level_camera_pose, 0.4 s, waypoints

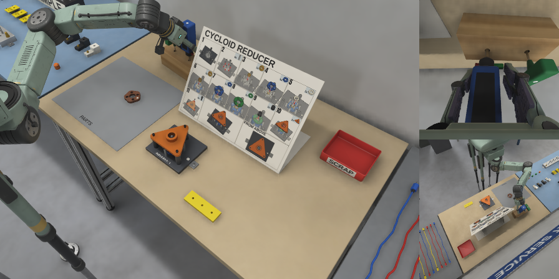R -88 706 1029, 43 78 46, -73 0 68, 57. Base. Camera 831, -1 77 64, 100 2 0
R478676507543578546427500568057 B500500500

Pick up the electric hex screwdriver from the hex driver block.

R478676507543578546427500568046
